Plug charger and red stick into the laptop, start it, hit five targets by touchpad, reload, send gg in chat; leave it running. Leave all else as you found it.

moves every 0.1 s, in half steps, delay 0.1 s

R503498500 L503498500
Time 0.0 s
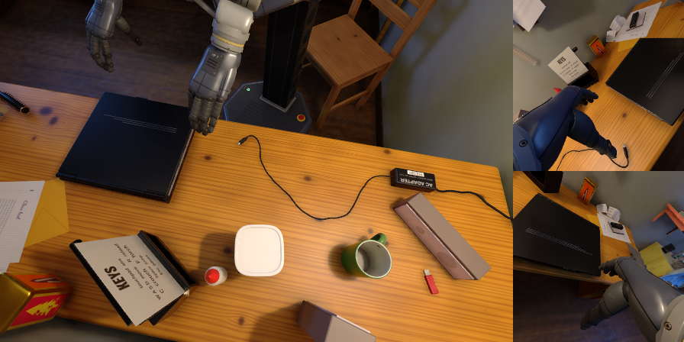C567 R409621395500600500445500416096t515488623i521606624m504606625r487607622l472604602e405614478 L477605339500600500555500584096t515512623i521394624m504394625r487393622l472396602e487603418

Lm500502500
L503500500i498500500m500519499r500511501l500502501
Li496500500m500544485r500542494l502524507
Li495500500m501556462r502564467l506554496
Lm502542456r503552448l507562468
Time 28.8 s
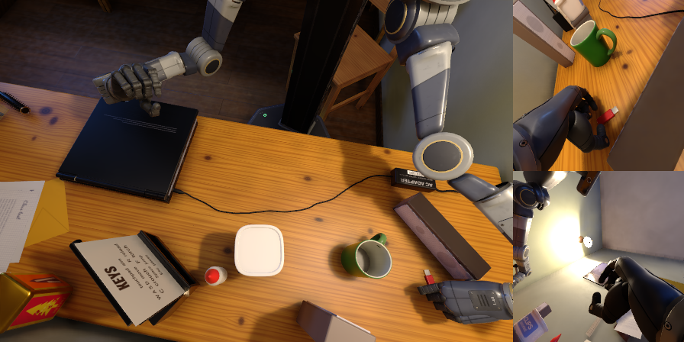C567 R451598334561500421533409526010t517529606i518564608m506543574r490540566l478539560e460640416 L609650244511599501599489507018t517477606i517430608m506456574r490460566l479461559e594599307

L500518503i501505500
L500508503i501505500
L501502504t500498500i500505500
Lt500498500i500505500
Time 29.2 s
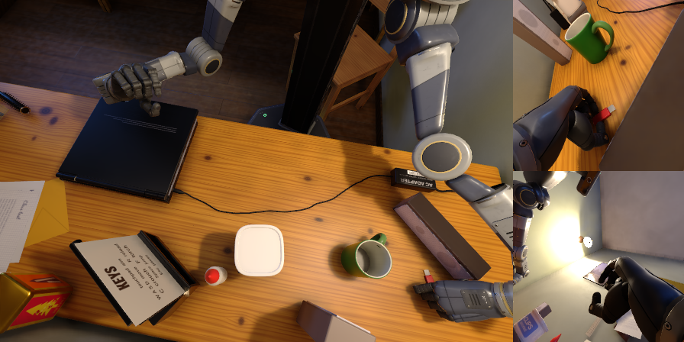C567 R451598335561500421532409526010t517529606i518564608m506543574r490540566l478539560e460640416 L609654244510599500599490507011t518472606i518436608m506456574r490460566l479461559e594601308

Lt500497500i501505500
Li500502500
Lt500498499i500502499
L501494502t500494497i501505497m500500497r500500497l500500498
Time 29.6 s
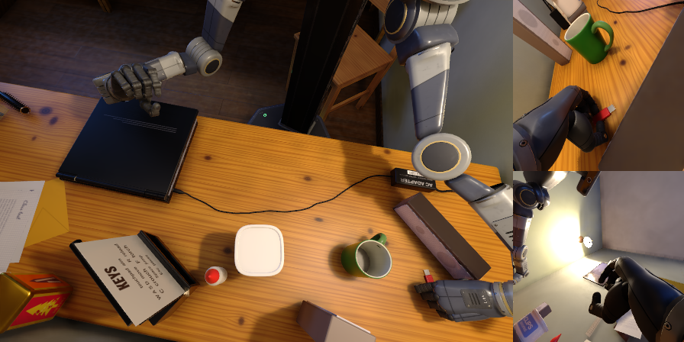C567 R451598335561500421532409526010t517529606i518564608m506543574r490540566l478539560e460640416 L609654244510599500599490507007t518470607i518440608m506456574r490460566l479461559e594601308

L501488502t501492496i502508496
L500488503m500500497r500500497l501500497
Lt501491496i502511495m500500497r500500497
Lm500500497l501499498
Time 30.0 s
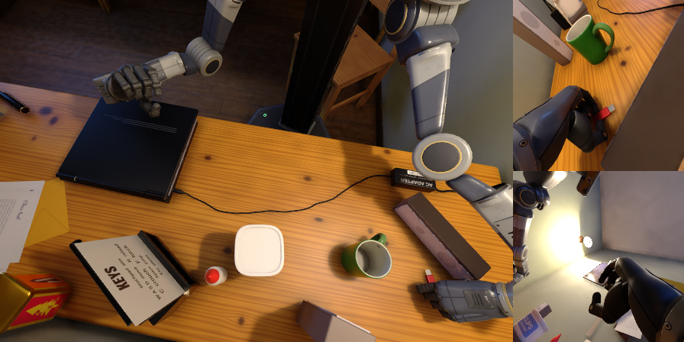C567 R451598334561500421533409526010t517529606i518564608m506543574r490540566l478539560e460640416 L610653244511599501599489507005t518468606i519439608m507456571r490460563l479461557e594600307

Lt500492496m500500497r500500497l500500498
Lm500500497r500500497l500500498
hold
Lm500500497r500499497l500499498e514510505
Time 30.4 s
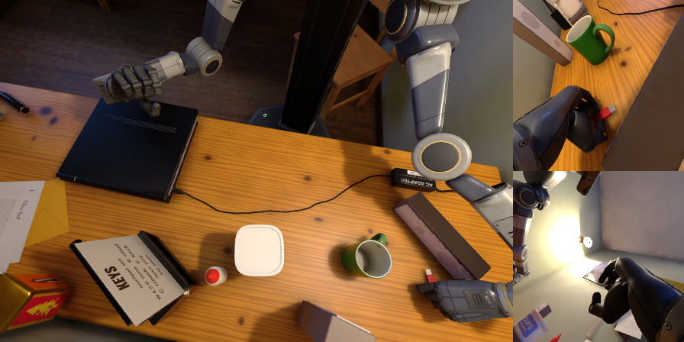C567 R451598334561500421533409526010t517529606i518564608m506543574r490540566l478539560e460640416 L609652244511599501599489507005t518468606i519440609m507456567r490460560l479460554e594600307

Le522516508
Le521514507
Li501511494m500499498r500499499l500499498e523512507
hold
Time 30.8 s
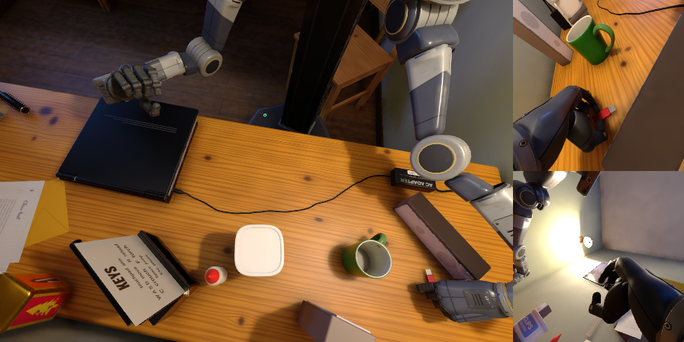C567 R451598334561500421533409526010t517529606i518564608m506543574r490540566l478539560e460640416 L609652244511599501599489507005t518468607i519440609m507456564r490459557l478459552e597603309

Le521508507
Lr499499499e527510509
Le523506507
Le522502506
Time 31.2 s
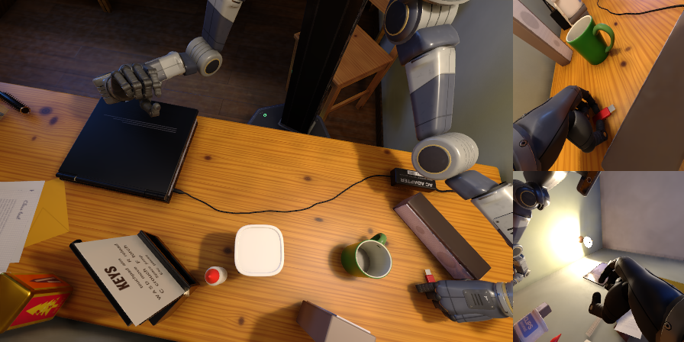C567 R451598334561500421532409526010t517529606i518564608m506543574r490540566l478539560e460640416 L609652244511599501599489507006t518468607i519440609m507455563r490459557l478459551e602606311

hold
hold
Le508500501
hold
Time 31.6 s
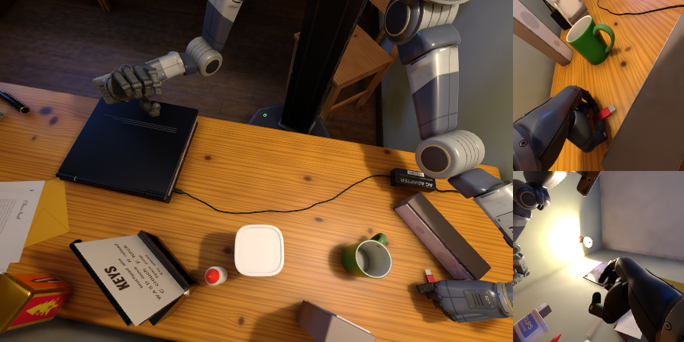C567 R451598334561500421533409526010t517529606i518564608m506543574r490540566l478539560e460640416 L609652244511599501599489507006t518468607i519440609m507455563r490458556l478459551e605606312

hold
hold
L498482501
L498464501
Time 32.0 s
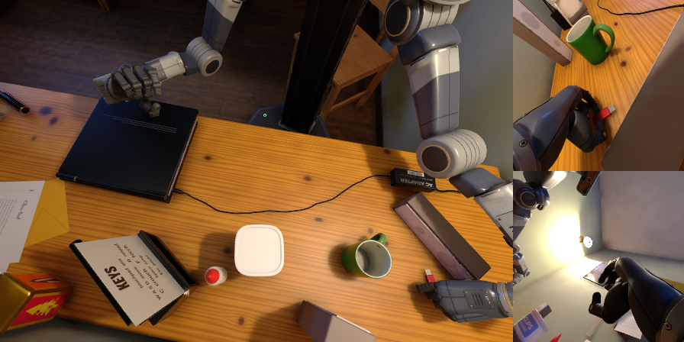C567 R451598334561500421533409526010t517529606i518564608m506543574r490540566l478539560e460640416 L609652244510599501599489507006t518468607i519440609m507455563r490458556l478459551e606606313

L497446500
L496436498
L496434498
L496436498
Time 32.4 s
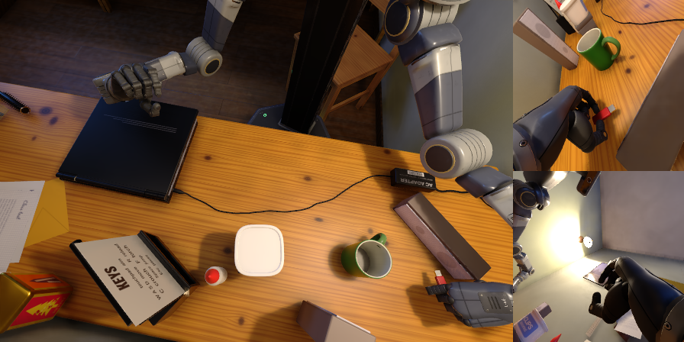C567 R451598334561500421533409526010t517529606i518564608m506543574r490540566l478539560e460640416 L609642244511599500599489507006t518468607i519440609m507455563r490458556l478459551e606603311

L497444500
L497458500
L498476501
hold
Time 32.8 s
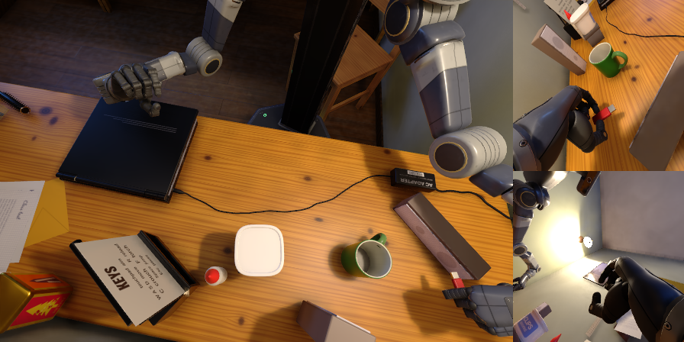C567 R451598334561500421532409526010t517529606i518564608m506543574r490540566l478539560e460640416 L608630243511599500599489507006t518468607i519440609m507455563r490458556l478459551e606597309

hold
hold
B499497502
B496490509
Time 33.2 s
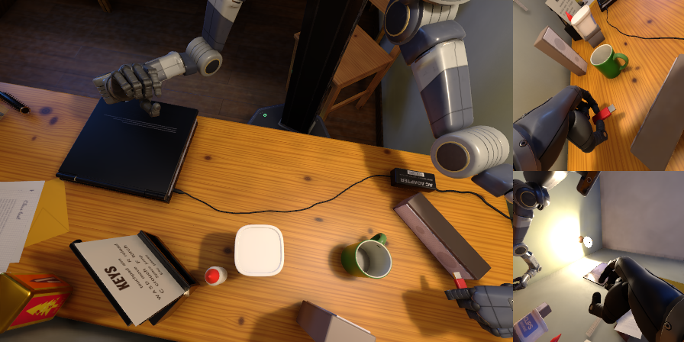C567 R451598334561500421533409526010t517529606i518564608m506543574r490540566l478539560e460640416 L608630243510599501599490507006t518468607i519440609m507455563r490458556l478459551e606597309

L498496504500500500500 B491479518
B487468526
L496492508 B483458534
B481450540
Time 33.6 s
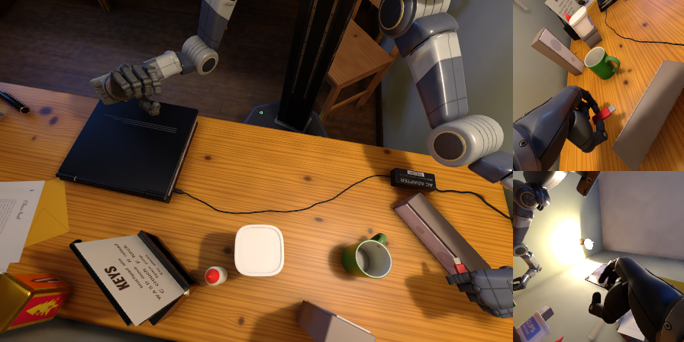C567 R450598336565500424531409527010t517529606i518564608m506543574r490540566l478539560e455640419 L612630253510599502599490512006t518468607i519440609m507455563r490458556l478459551e606597319

B479445545
B478442548
Lt501492496i501511493r500499500 B478441549
B479442548
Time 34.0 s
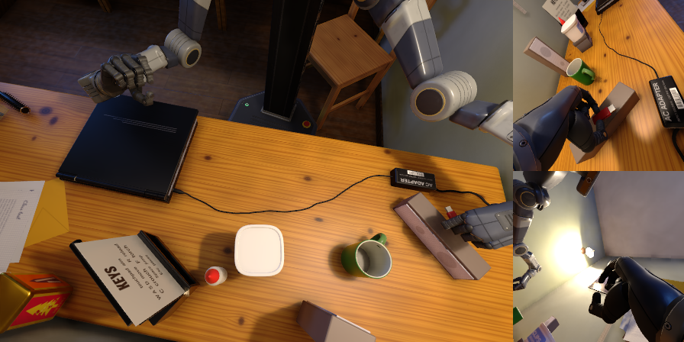C567 R445598344575500434527409531010t517529606i518564608m506543574r490540566l478539560e440640426 L617630282510599503596490525006t518468607i519440609m507455563r490458556l478459551e603596347

B480445545
B481451540
B484459534
B487468527
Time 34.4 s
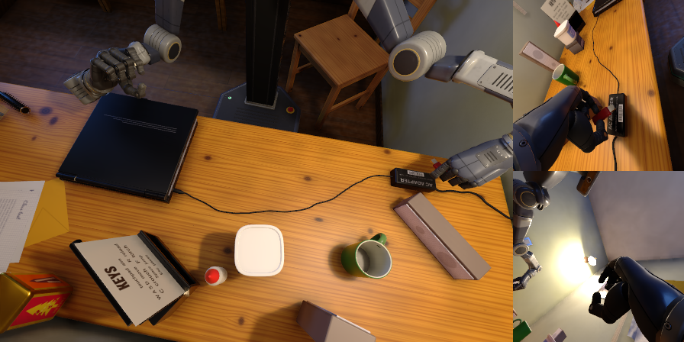C567 R441598349582500443523409534010t517529606i518564608m506543574r490540566l478539560e423640430 L619629310510599504592490537006t518468607i518440608m507455563r490457556l478459551e596596375

B491478519
B495489510
hold
hold
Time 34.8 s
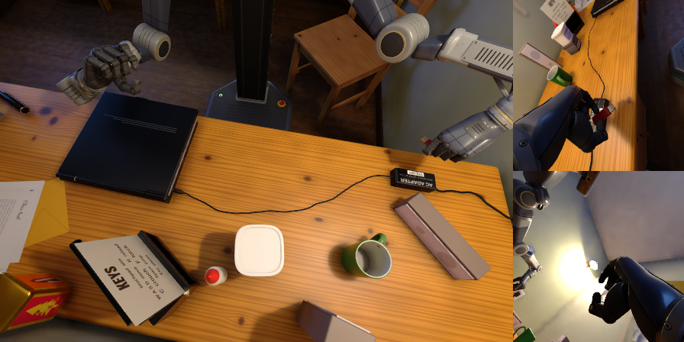C567 R437598352587499450520409536010t517529606i518564608m506543574r490540566l478539560e416640431 L618629327510599504589489544006t518468607i518440608m507455563r490457556l478459551e592596387

hold
hold
hold
hold
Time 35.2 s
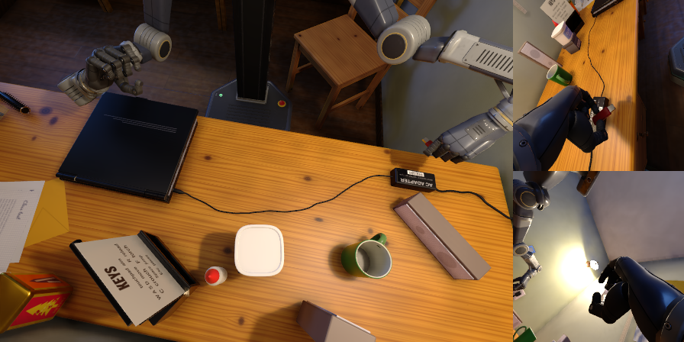C567 R438598352587500450521409536010t517529606i518564608m506543574r490540566l478539560e416640431 L619630326509599505589490544006t518468607i518440608m507455563r490457556l478459551e592596386

hold
hold
R502498499500498500500 L473496501495490504500
R503498498502498499500 L444494500492480506500
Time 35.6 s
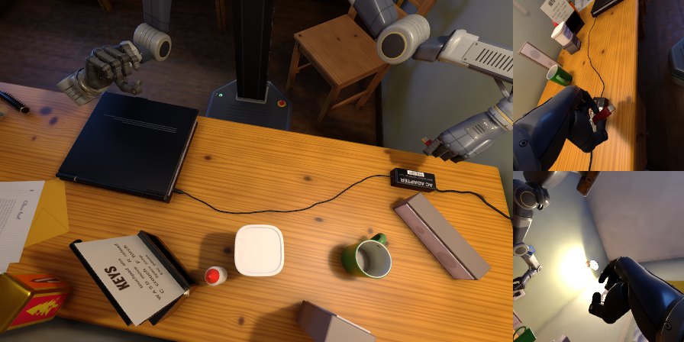C567 R438598352586500450520409536010t517529606i518564608m506543574r490540566l478539560e416640431 L619630326509599505589490544006t518468607i518440608m507455563r490457556l478459551e592596386

R504498495503496498500 L420494498492476506500
R504498492 L405492498491474507500
R505498491502498499500 L398492498492476509500
R507498492503496500500 L399492497492476509500
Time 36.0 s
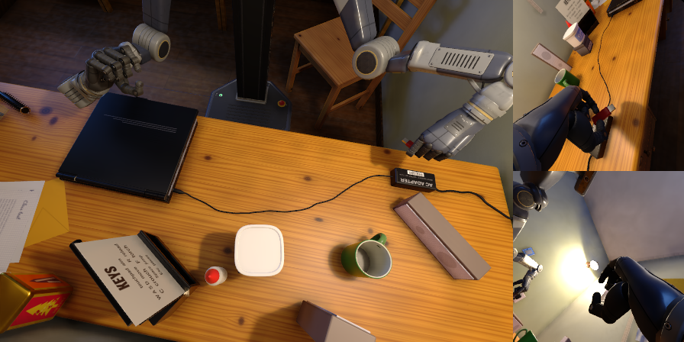C567 R439597350588500452519408535010t517529606i518564608m506543574r490540566l478539560e416639430 L602629325504600499581497559006t518468607i518440608m507455563r490457556l478459551e580613387

R508498494503496500500 L399492497492476509500
R507498492503498498500 L399492497491476507500
R505498491503498498500 L399492497491476507500
R507496492502496499500 L399492497492476509500
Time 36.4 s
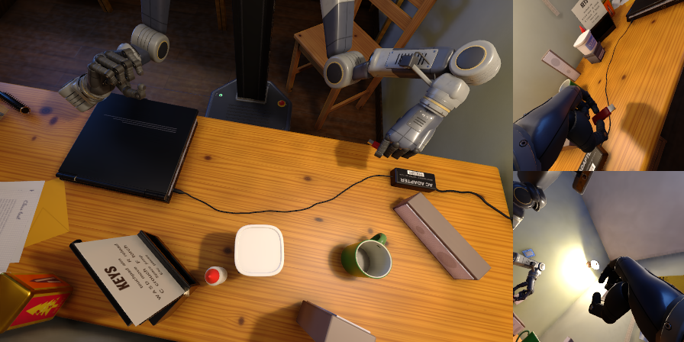C567 R441597348589500454517407533010t517529606i518564608m506543574r490540566l478539560e416638428 L580627324499600493568506573006t518468607i518440608m507455563r490457556l478459551e565626390

R507498492502496499500 L399492497492476509500
R508498491502496499500 L400492499491474507500
R508496491503498500500 L402488500491476507500
R507496492503498500500 L401484503490476510500
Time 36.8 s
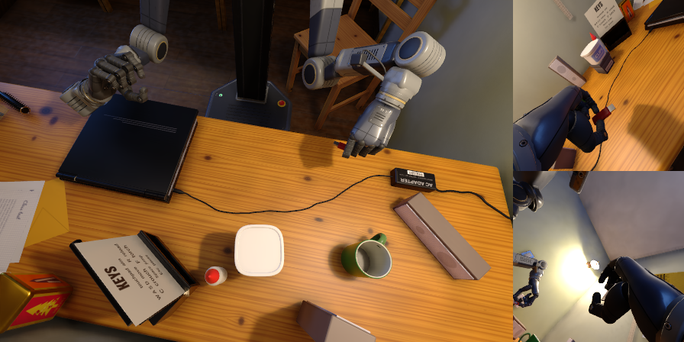C567 R443597346590500457515407532010t517529606i518564608m506543574r490540566l478539560e415637425 L557626323495599485552515584006t518468607i518440608m507455563r490457556l478459551e551634397

R508498494503496498500 L400480504490476510500
R509498493 L401476506491478507500
R508498491502498499500 L402474508494484505500t499492496
R507496492503496500500 L403472509498490504500
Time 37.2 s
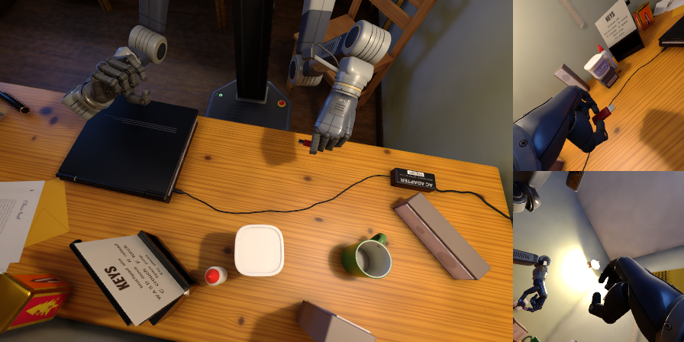C567 R444596344591500459514406531010t517529606i518564608m506543574r490540566l478539560e416636423 L535621324492597477536525590006t518468607i518440608m507455563r490457556l478459551e542639403

R508496491503496500500 L405468511
R508498491502498499500 L405466511e458484485
R508498491502498499500 L405468511
R508496491502496499500 L406468512
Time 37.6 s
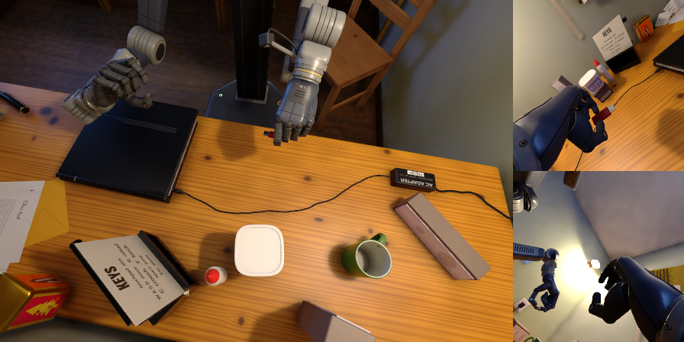C567 R446596341592500461512405529010t517529606i518564608m506543574r490540566l478539560e416635421 L513615325492597475531526591006t518468607i518440608m507455563r490457556l478459551e533637402

R509498493503496498500 L406466512
R509498493 L405466511
R508496491503498500500 L405466511
R508496491503496500500 L406466512
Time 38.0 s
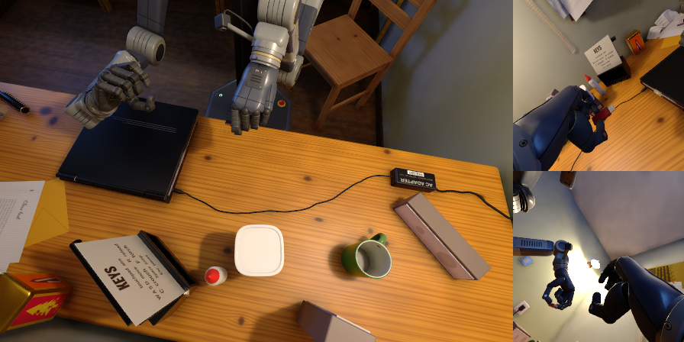C567 R447596339593500464510405528010t517529606i518564608m506543574r490540566l478539560e416633419 L494609327492597476531526591006t518468607i518440608m507455563r490457556l478459551e524631398

R509498493502496499500 L406466512497500500500
R509498493502496499500 L410468511
R508496494503496500500 L428474508
R505498496503498500500 L449480506
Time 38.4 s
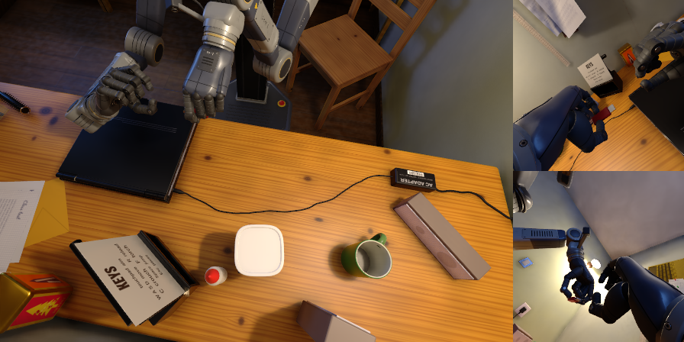C567 R449596337594500466509404526010t517529606i518564608m506543574r490540566l478539560e416632416 L473601330492596475531526591006t518468607i518440608m507455563r490457556l478459551e513623395

R504498499 L474490505
R504498502
hold
hold
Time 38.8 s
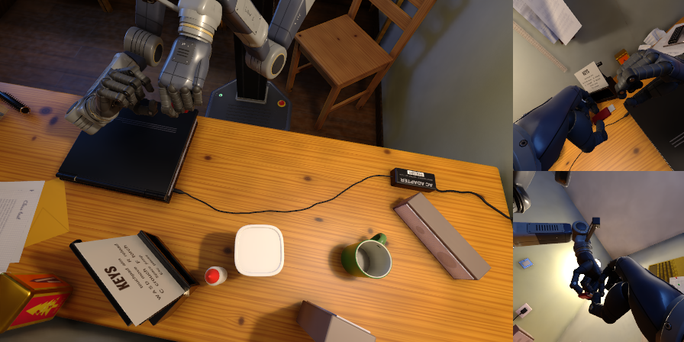C567 R450595336595500467509404525010t517529606i518564608m506543574r490540566l478539560e416631415 L463598331492596475531526591006t518468607i518440608m507455563r490457556l478459551e510620395

hold
hold
L506498501
R504498502
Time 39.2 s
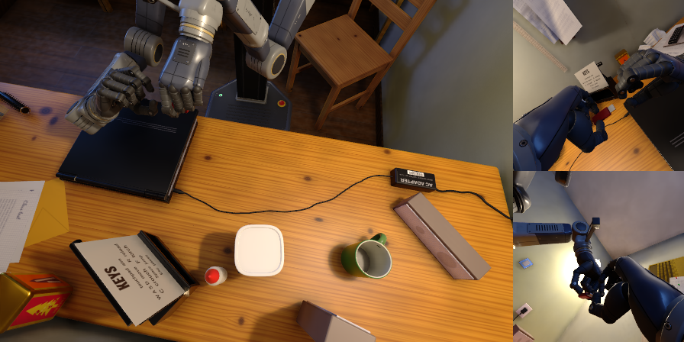C567 R450596336594500467509404525010t517529606i518564608m506543574r490540566l478539560e416631415 L463598331492596475531527591006t518468607i518440608m507455563r490457556l478459551e510620395

hold
L504500502
R502498503
hold
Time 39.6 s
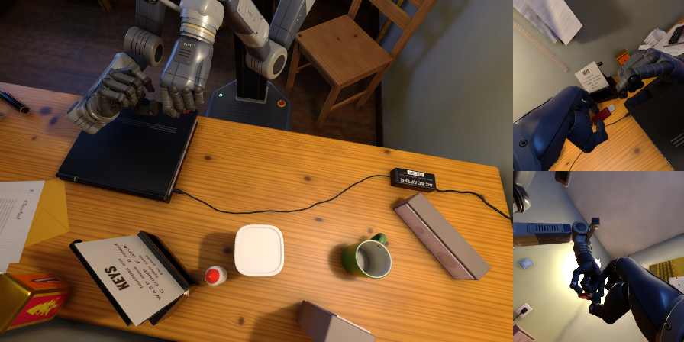C567 R450595336594500467509404525010t517529606i518564608m506543574r490540566l478539560e416631415 L464598331492596475531527591006t518468607i518440608m507455563r490457556l478459551e510620395

R507498499498498501500 L501498502
R521500494494496502500
R534502489492494503500
R543502484491494505500
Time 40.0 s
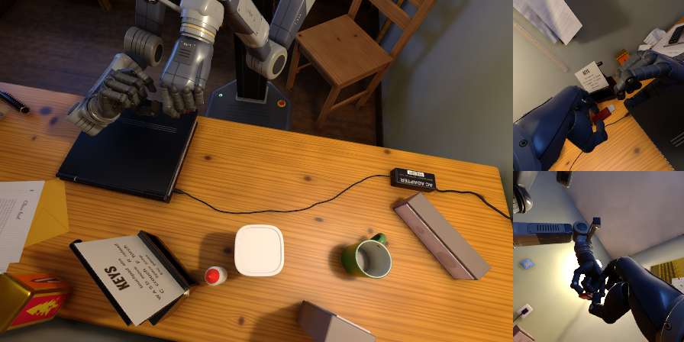C567 R452596336595500469509404527010t517529606i518564608m506543574r490540566l478539560e417630414 L464598331492596475531527591006t518468607i518440608m507455563r490457556l478459551e510620395

R543502484491494505500t500505500i500495500
R534500489491494505500e504474472
R521500494492496503500
R509500498t500499500i501495500
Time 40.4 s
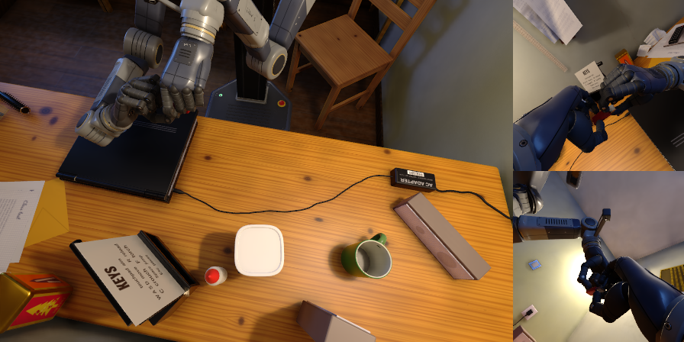C567 R460596332596501473510406534005t517532607i518561608m506543574r490540566l478539560e419626408 L464598330492596475531527591006t518468607i518440608m507455563r490457556l478459551e510620395

R504498502498500501500t500497500i501495500
Ri501495500
Ri500495500
Ri500495500
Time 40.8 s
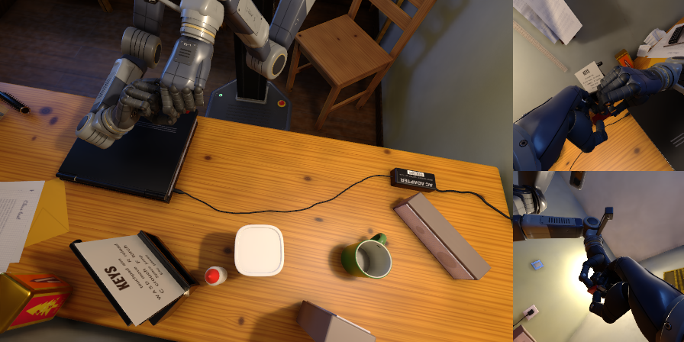C567 R461596332597501474511407536004t517531607i519556608m506543574r490540566l478539560e419624406 L464598331492596475531527591006t518468607i518440608m507455563r490457556l478459551e510620395

Rt500503499i500498499 Lt500496499i501506497
Rt501507498i501496497m500500497r500500498l501500498 L504498502t501500500i500501500
Rt501510496i502494495r500500497 Lt500502500i500498500
Ri502492494m500500497l501501497 L506498501t500503501i500497500
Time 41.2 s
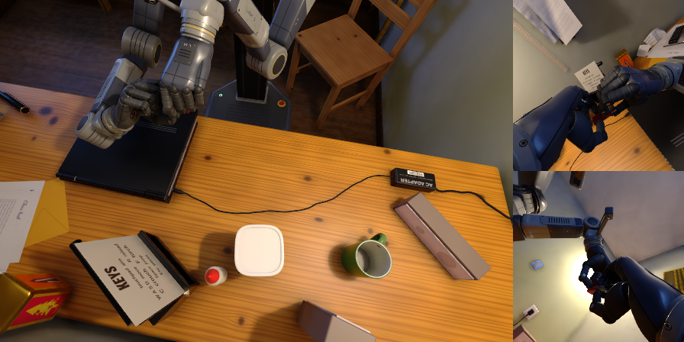C567 R461596332596501474511407536002t517532606i519553608m506543574r490540566l478539560e419624407 L464598330492596475531527591006t518469607i518440608m507455563r490457556l478459551e510620395

R501498502518500497500t501509496i502490494m500500497r500500497 Lt499504500i499496500
R503498500550502486500m500500497r500500497l501500497 Lt499508501i499491500m500501503r500501502l500501501
R501500502577502478500m500500497l500500498 Lt499507499i499491499m500501506r501503504l500501503
R500500503594502475500m500500497r500500497l500500498e505562585 Lr500502506l501503504
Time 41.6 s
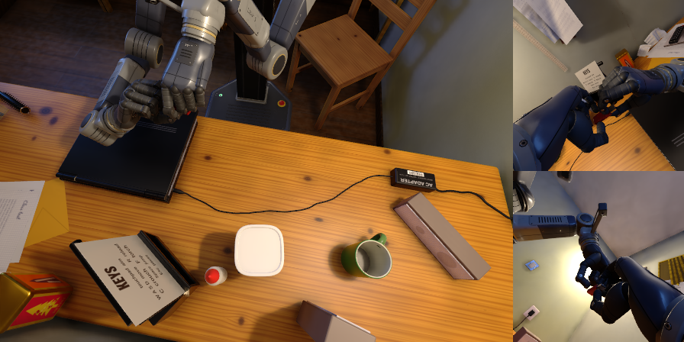C567 R461597331596502474507402519000t518534606i519554608m506544569r490540562l479540556e419629411 L464598330492596475531527591013t517474608i517435609m507455563r490458556l478459551e510620395

R501500502599502474500m500500497l500500498 Lt500501499m500500506r500501504l501501506
R501500502598502473500 Lm500500506l500500504
R501500502590502476500m500500497r500501497l500501498e492526565 L501500502r500500502l501500503
R501500502578502480500e473510546 Lr500500502l500500502
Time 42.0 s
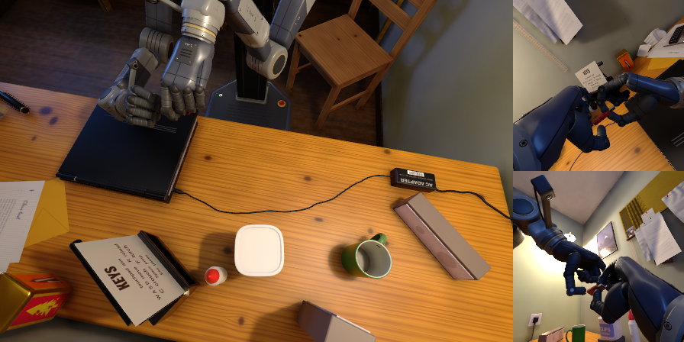C567 R461597331597502474488415449000t518534606i519554608m506544566r490540559l479540554e421641429 L464598330492596475531527591021t517478607i517428608m507456571r490460562l478461557e510620395

R500500500569502482500 Lr500500502
R500500500565502483500m500501499r500501499l500501499e456490521 Lr500500502l500500502
R501498502562502482500 Lr500500502
R502498503561502483500
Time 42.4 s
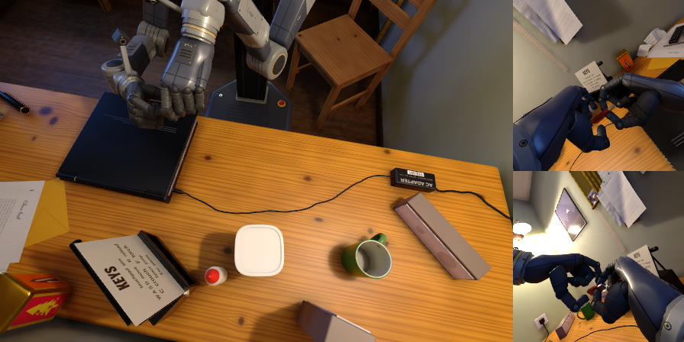C567 R461597331597502474477457413000t518534606i519554608m506544564r490541557l478541552e414641437 L464598330492596475531527591021t517478607i517428608m507456574r490460564l478461559e510620395

R502498503561500483500m500501499r499501499 Lr500500501
R501500502563500484500e452464484
R501500502568502483500e480476470
R503500500571502481500e497482460
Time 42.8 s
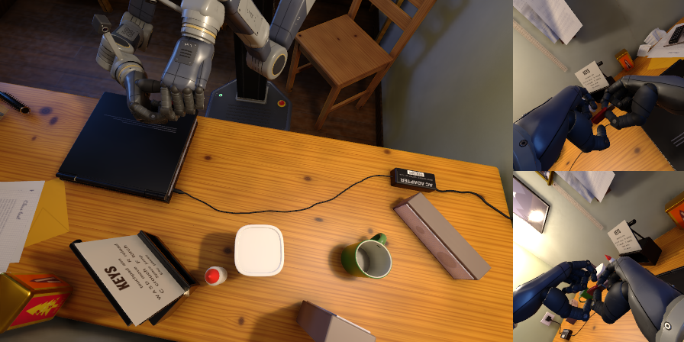C567 R461597332597502474474497403000t518534606i519554608m506545563r490542556l478542551e402635437 L464598330492596475531527591021t517478607i517428608m507456574r490460566l478461560e510620395

R503500500583502476500
R502500503596502474500
R501500504599502474500
R502498503596500477500e474424434
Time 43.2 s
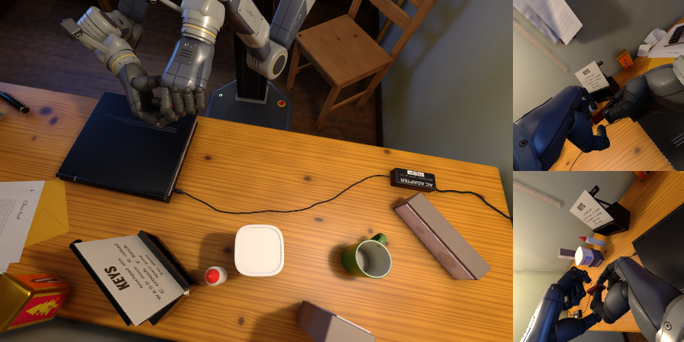C567 R461598332597501474479563426000t518534606i519554608m506545562r490542556l478542551e398627426 L464598330492596475531527591021t517478607i517428608m507456574r490460566l478461560e510620395

R504496502566500484500
hold
R502498503504500499500
hold
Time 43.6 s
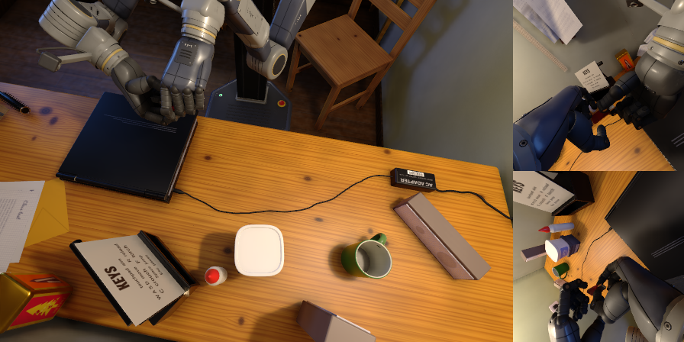C567 R461598332597502474488593464000t518534606i519554608m506545562r490542556l478542551e395616417 L464598330492596475531527591021t517478607i517428608m507456574r490460566l478461560e510620395

Rt500509496i502489493r500501500
Rt501515492i504483488m500499501 L501500502496494501500
Rt502520488i504480483 L498502501490486500500t500498500i500502500
Ri504480483 L497504502486484498500t500495499i500505500
